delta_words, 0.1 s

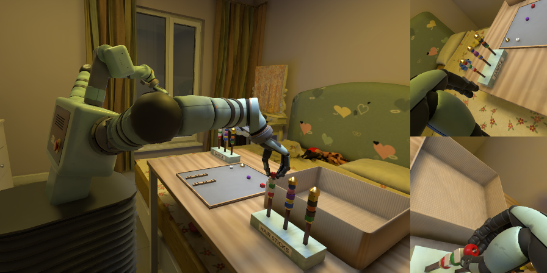R 214 246 600, 0 100 0, 100 0 -3, 12, tips 13 26 104, 18 52 105, 4 49 106. L -238 132 1264, 0 100 0, -100 0 -4, 81, tips 13 10 103, 18 -89 104, 3 -90 105. Base. Camera 1209, 1 23 97, 100 -5 0

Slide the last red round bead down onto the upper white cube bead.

R down 5 close 1t499500500i500501500m500501500 L right 0 B500500500
